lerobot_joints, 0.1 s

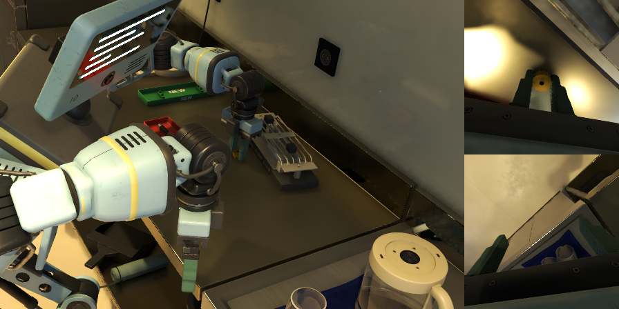R joints 24 129 34 110 131 -91 36, 424 -338 211, 0 0 -100, 0 100 0, 110. L joints 138 57 -98 101 -83 90 88, 535 322 18, 0 0 -100, 69 -72 0, 25. Torso joints 248. Base. Camera 415 -1079 881, 6 85 -53, 99 -1 11
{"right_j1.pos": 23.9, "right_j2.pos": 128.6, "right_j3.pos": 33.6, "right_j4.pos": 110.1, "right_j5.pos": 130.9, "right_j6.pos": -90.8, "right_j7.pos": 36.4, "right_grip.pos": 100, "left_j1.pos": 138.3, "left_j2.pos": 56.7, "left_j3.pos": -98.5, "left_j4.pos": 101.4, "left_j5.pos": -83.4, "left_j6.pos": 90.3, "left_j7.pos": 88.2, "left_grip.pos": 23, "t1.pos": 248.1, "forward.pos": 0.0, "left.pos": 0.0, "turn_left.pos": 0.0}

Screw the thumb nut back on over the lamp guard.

{"right_j1.pos": 24.0, "right_j2.pos": 128.6, "right_j3.pos": 33.6, "right_j4.pos": 110.0, "right_j5.pos": 130.9, "right_j6.pos": -91.0, "right_j7.pos": 36.3, "right_grip.pos": 100, "left_j1.pos": 141.3, "left_j2.pos": 56.0, "left_j3.pos": -98.1, "left_j4.pos": 100.1, "left_j5.pos": -81.2, "left_j6.pos": 92.8, "left_j7.pos": 95.5, "left_grip.pos": 16, "t1.pos": 247.3, "forward.pos": 0.0, "left.pos": -0.1, "turn_left.pos": 0.0}
